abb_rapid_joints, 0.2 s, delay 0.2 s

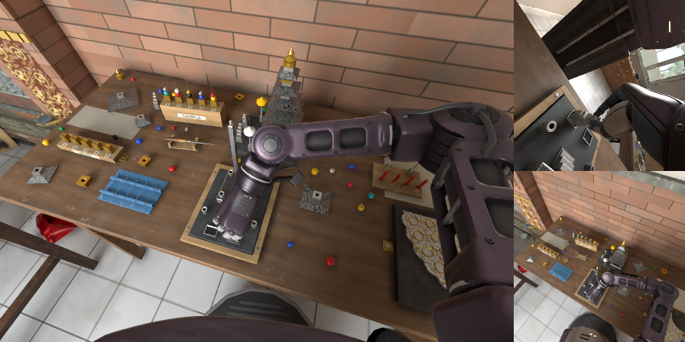R joints 83 21 -101 113 122 -57 -102, 278 78 870, -1 38 -92, -99 13 7, 1, tips 13 29 104, 13 47 105, 5 38 55, -8 35 49, -18 34 44. Torso joints 613. Base. Head 7 56. Camera 122 7 1322, 56 6 -83, 11 -99 0
MoveAbsJ [83.4,21.0,-101.4,113.2,122.1,-57.5,-102.5], vmax, fine, tool0;
g_MoveTo 1.1;
Set_thumb [13.1,28.7,104.0];
Set_index [13.5,46.9,105.4];
Set_middle [5.4,37.7,54.6];
Set_ring [-8.1,35.4,48.6];
Set_little [-18.0,34.3,44.0];
Set_torso [613.1];
Set_base [0.0,0.0,0.0];
Set_head [6.5,55.8];

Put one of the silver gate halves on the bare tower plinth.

MoveAbsJ [83.8,20.6,-101.9,113.6,120.8,-57.1,-102.0], vmax, fine, tool0;
g_MoveTo 0.0;
Set_thumb [14.4,35.9,101.8];
Set_index [14.5,39.9,103.2];
Set_middle [5.4,37.2,54.8];
Set_ring [-8.2,35.2,48.8];
Set_little [-17.5,34.0,44.2];
Set_head [6.4,55.8];
